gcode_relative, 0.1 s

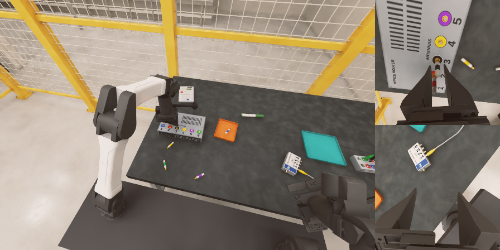R 237 -370 184, 49 -21 -85, -81 -48 -35, 75. L 486 176 87, -2 0 -100, -96 -27 2, 23. Camera 27 17 699, 59 14 -79, 22 -98 0

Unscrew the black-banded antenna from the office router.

T2 G91 G1 X0.0 Y0.0 Z0.0 A0.0 B0.0 C0.0 S27.4
